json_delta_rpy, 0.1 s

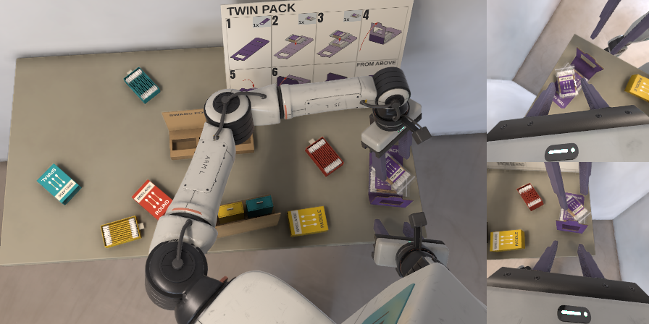R 422 1 71, 41 28 -87, 57 -82 0, 52. L 541 85 71, -5 -37 -93, -99 12 0, 66. Base. Camera 71 115 1147, 22 20 -95, 65 -76 -1

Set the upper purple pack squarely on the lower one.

{"left": {"position": {"x": 1.2, "y": -1.3, "z": -8.0}, "rotation": {"roll": 0.0, "pitch": 0.2, "yaw": -0.4}, "grip": 0.49}}
